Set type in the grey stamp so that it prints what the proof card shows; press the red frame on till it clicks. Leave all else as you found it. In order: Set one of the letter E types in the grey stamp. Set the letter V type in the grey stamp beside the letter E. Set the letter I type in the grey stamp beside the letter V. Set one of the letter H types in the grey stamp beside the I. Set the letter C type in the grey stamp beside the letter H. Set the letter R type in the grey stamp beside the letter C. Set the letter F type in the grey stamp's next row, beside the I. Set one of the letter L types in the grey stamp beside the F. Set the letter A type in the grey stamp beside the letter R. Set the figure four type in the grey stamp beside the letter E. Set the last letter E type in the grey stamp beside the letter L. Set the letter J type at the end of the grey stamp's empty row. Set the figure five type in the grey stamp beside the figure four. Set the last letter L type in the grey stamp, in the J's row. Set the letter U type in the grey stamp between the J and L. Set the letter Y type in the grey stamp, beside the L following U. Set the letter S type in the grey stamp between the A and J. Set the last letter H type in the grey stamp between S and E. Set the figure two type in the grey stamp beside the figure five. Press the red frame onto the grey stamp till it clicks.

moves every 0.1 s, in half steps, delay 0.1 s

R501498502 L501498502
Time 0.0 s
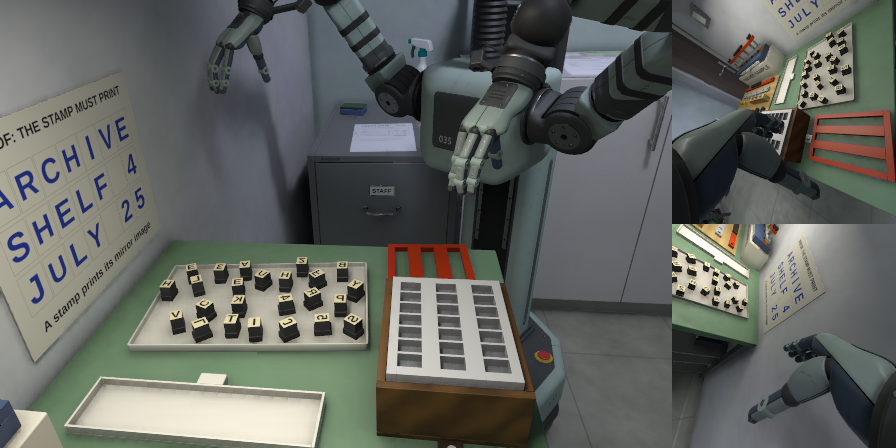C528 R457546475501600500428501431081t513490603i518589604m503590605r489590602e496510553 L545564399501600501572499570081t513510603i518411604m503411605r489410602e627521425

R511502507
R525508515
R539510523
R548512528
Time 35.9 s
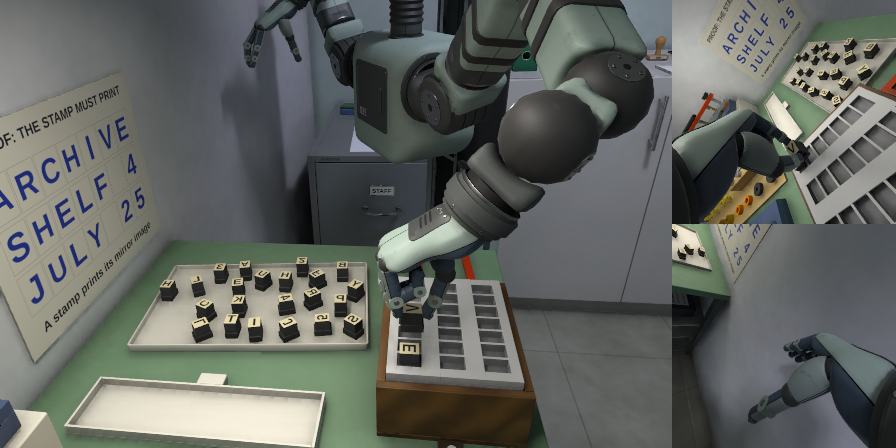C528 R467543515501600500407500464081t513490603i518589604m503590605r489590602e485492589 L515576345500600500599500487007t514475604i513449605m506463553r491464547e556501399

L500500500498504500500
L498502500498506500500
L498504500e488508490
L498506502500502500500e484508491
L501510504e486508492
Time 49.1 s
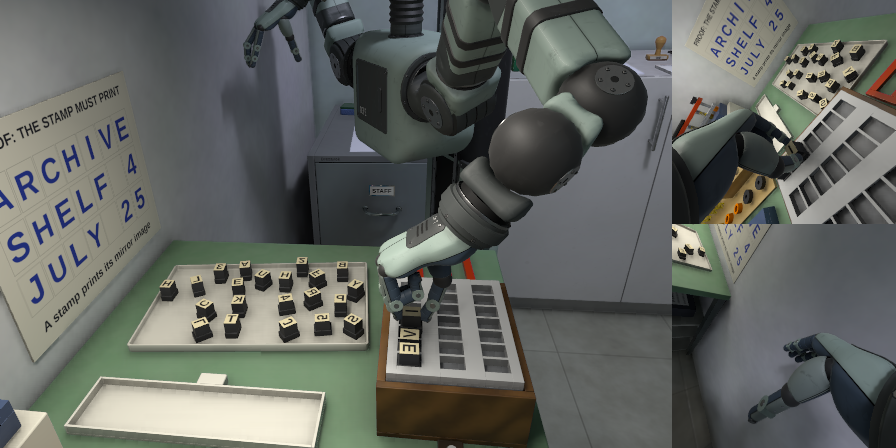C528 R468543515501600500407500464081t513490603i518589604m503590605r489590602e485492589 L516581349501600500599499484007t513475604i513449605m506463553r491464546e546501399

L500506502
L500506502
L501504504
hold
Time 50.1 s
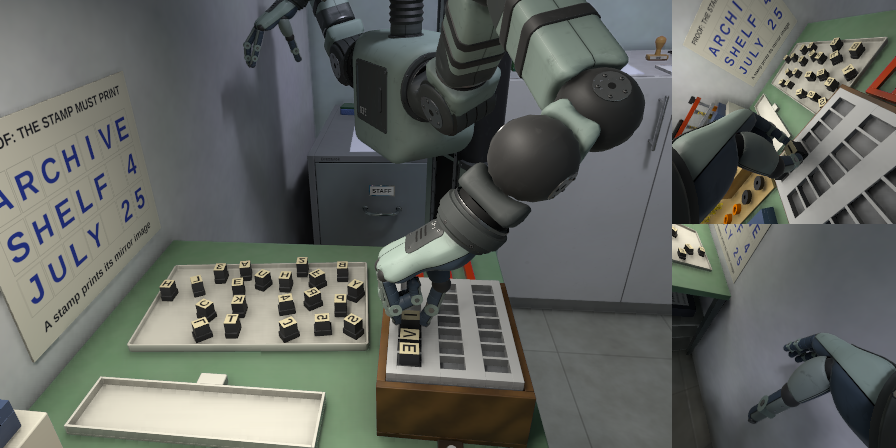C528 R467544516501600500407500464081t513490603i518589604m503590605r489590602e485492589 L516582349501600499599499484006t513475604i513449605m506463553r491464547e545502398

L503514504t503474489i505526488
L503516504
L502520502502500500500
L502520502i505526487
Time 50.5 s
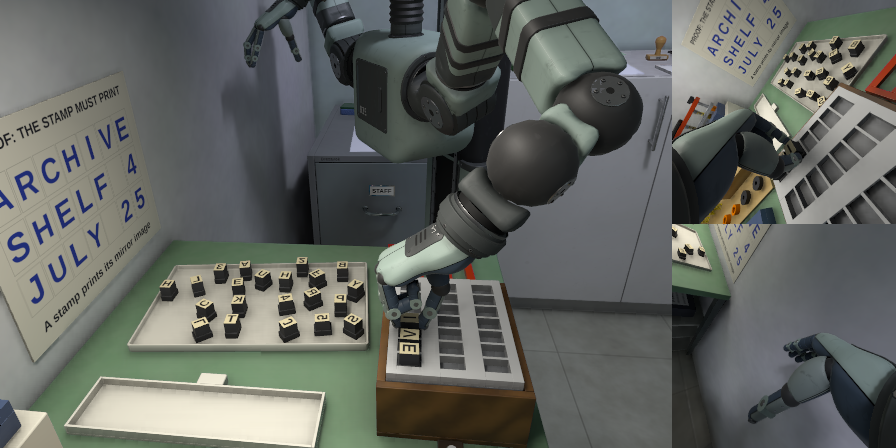C528 R468543516501600500407500464081t513490603i518589604m503590605r489590602e485492589 L516584350501600499599499484005t513474604i513449605m506463553r491464547e545502398

L502516502
hold
hold
L502508502500500500500t502486496i502513495
L500502502t500499500i500500501
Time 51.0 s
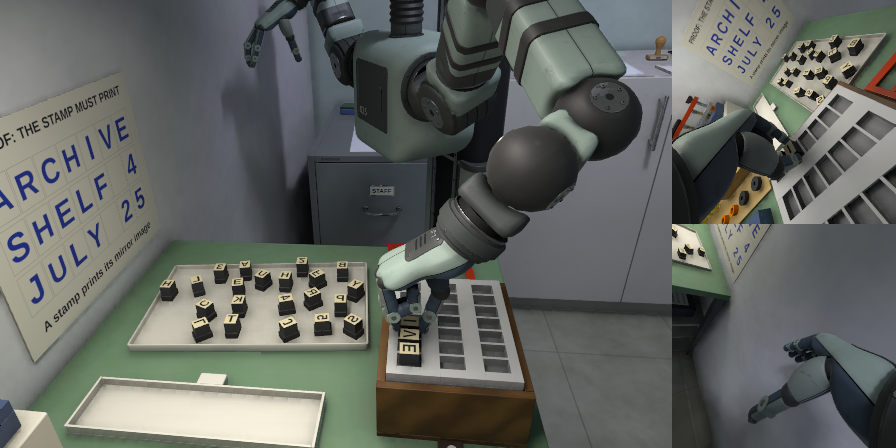C528 R468544516501600500407500464081t513490603i518589604m503590605r489590602e485492589 L516585349501600499599499484005t513474604i513449605m506463553r491464547e545503397

L500502502t500501500i500499500
L500500502
Lt500500499i500500499
Lt500501500i500499500
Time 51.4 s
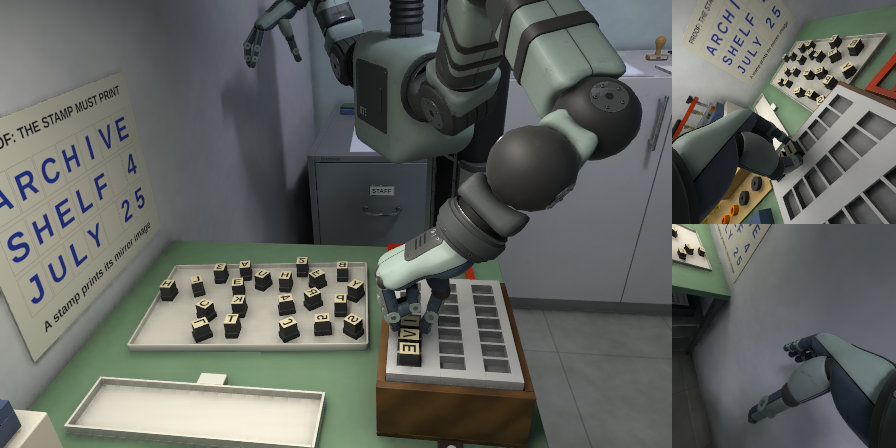C528 R467544515501600500407501464081t513490603i518589604m503590605r489590602e485492589 L516584349501600499599499484009t512476604i513447605m506463553r491464547e545502397

Lt500504500i500495500
L503496504t500508500i500490500m500502503r500501504
L503486504i500492500m500500505
L501474504t500503500m499500505r500501505
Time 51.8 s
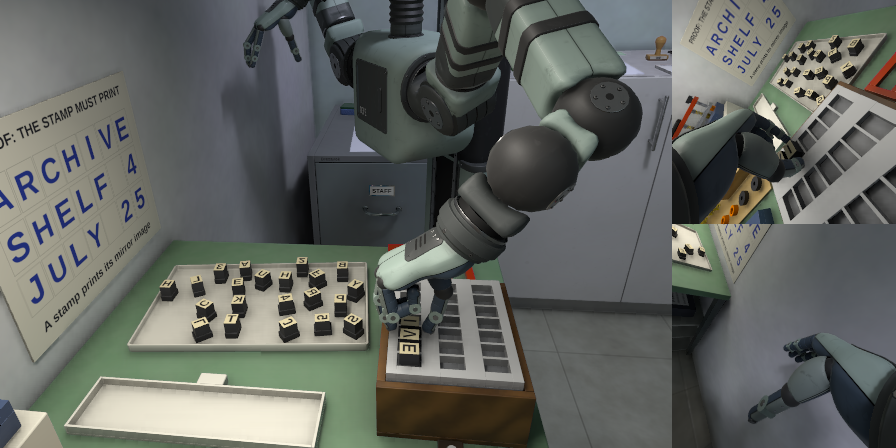C528 R467543515501600500407501464081t513490603i518589604m503590605r489590602e485492589 L516584350501600499599499484017t512482604i513440605m506464555r491465550e545502397

L497464509498504500500m499500505r500501504
L493460516500510500500m500500505r500501504
L481472530500526500500m500500503
L466488547500542500500
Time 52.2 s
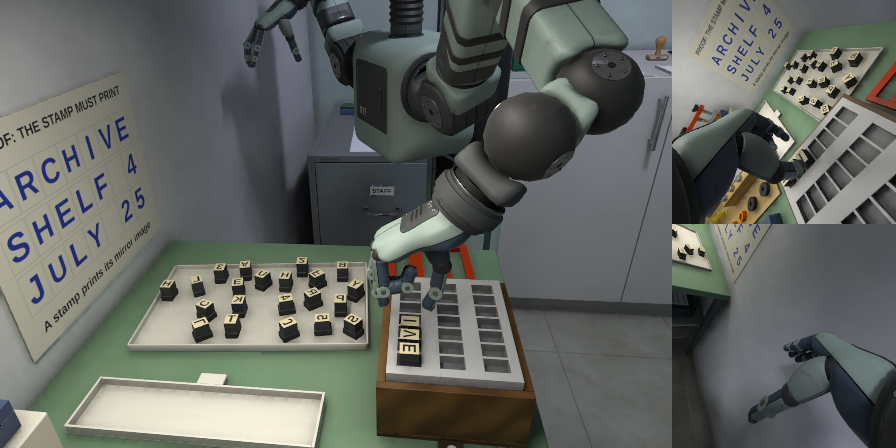C528 R468543516501600500407500464081t513490603i518589604m503590605r489590602e485492589 L515577352500600499598499478020t512483604i513438605m505464561r491466555e545500400

L451498564500556500500m500500501
L443500575500568500500e469500506
L438500582500574500500e473498507
L438500586500574500500e467498510
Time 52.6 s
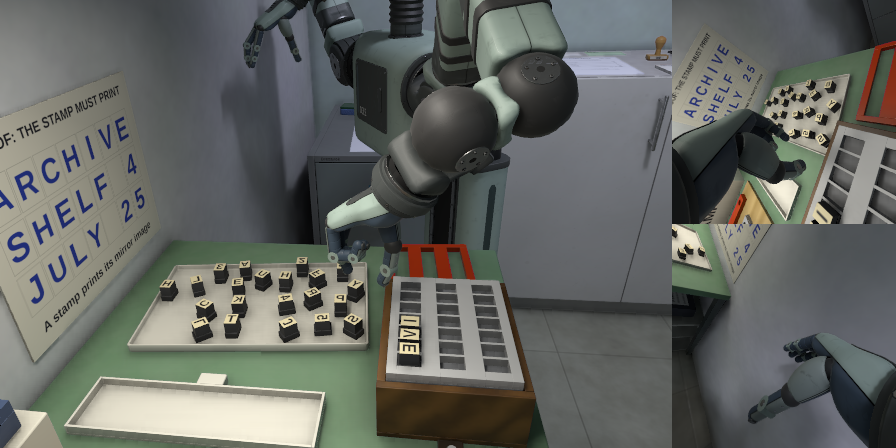C528 R467544515501600500407501464081t513490603i518589604m503590605r489590602e485492589 L504577365500600499579500439020t512483604i513438605m505464562r491466555e540499401

L438506586500574500500e455502510
L438516584500574500500e443508510
L438534582500574498500e427516511
L439550580500572498500e417522515
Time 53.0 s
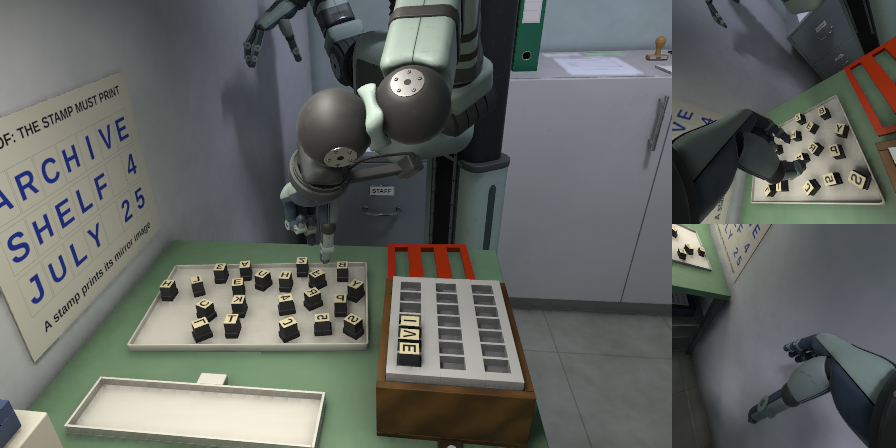C528 R468543516501600500407500464081t513490603i518589604m503590605r489590602e485492589 L490579383499600499535499406020t512483604i513438605m505464563r491466555e530499403

L448558570502562500500
L459558556500550500500
L474544537500532500500
L486526521500516502500
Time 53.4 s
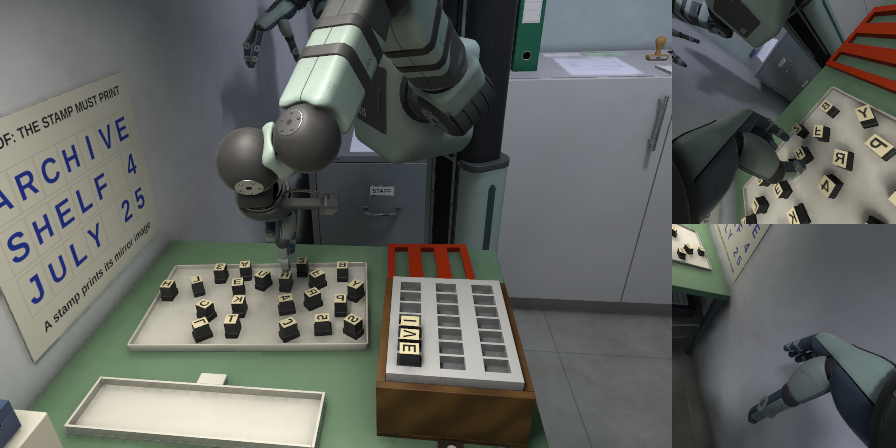C528 R467544516501600500407501464081t513490603i518589604m503590605r489590602e485492589 L479591396500600500492500400020t512483604i513438605m505464563r491466555e513505408

L497512509500506502500
hold
hold
hold
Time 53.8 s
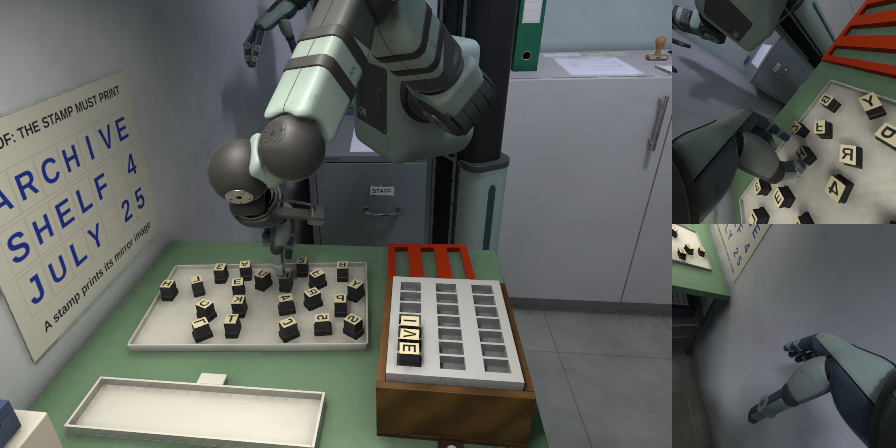C528 R468543516501600500407500464081t513490603i518589604m503590605r489590602e485492589 L478594398499600500487500401020t512483604i513438605m505464563r491466555e508507409

hold
hold
L502498500
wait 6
L500510500t500498500i499502500
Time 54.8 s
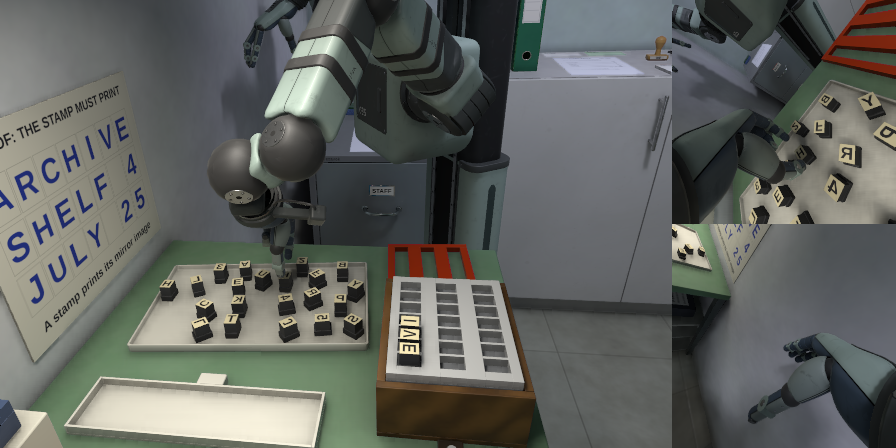C528 R467544516501600500407500464081t513490603i518589604m503590605r489590602e485492589 L478594398499600500488500401020t512483604i513438605m505464563r491466555e509507409

L498520500t500494500i499506500
L498526500t500491500i500509500
L500524502t500490500i501511500
L500514502t501499500i501503500m500500499
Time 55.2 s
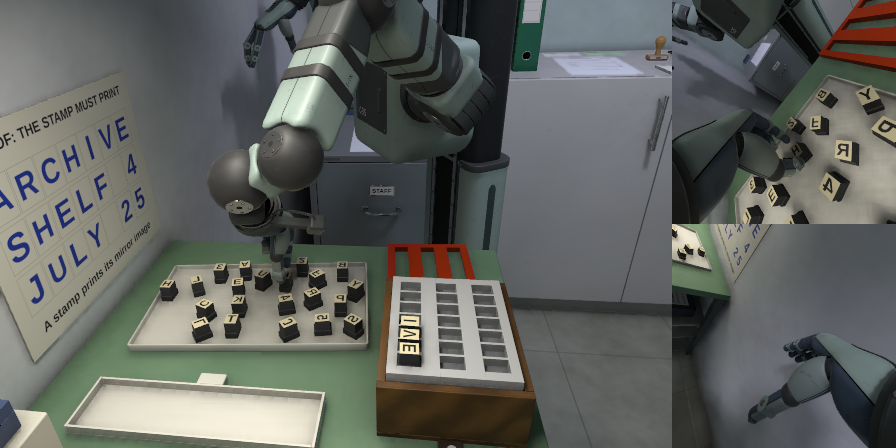C528 R467543516501600500407500464081t513490603i518589604m503590605r489590602e485492589 L478598397500600500488500401012t512478604i512443605m505464563r491466555e507509408

Lt501495499i501506498m500500498r500500498
Lt501491497i502509496m500500497
Li501509497m500500497r500500497
Lt500490497m500500497
